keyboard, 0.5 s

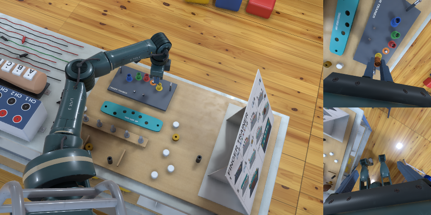R 173 890 64, 0 100 0, 31 0 -95, 110. L 55 1111 772, 0 100 0, 13 0 99, 17. Base. Camera 1217, 6 87 50, 100 -7 0

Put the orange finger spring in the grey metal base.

L> a10 f22 w29 e13 x17
